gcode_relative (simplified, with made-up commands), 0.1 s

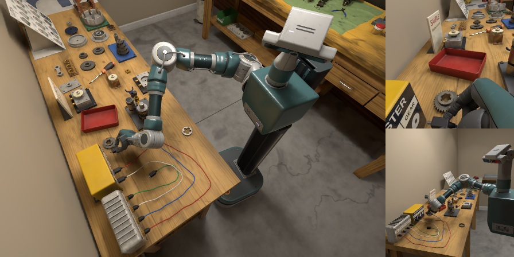R 675 -136 57, 68 3 -74, 4 -100 0, 3, tips 15 33 125, 16 57 126, 7 45 63, -10 43 56, -22 42 51. Base. Camera 551 349 849, -24 -48 -85, -91 40 3

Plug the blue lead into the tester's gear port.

G91 G1 X6.0 Y-0.2 Z0.6 A0.0 B0.0 C0.0 S0.0
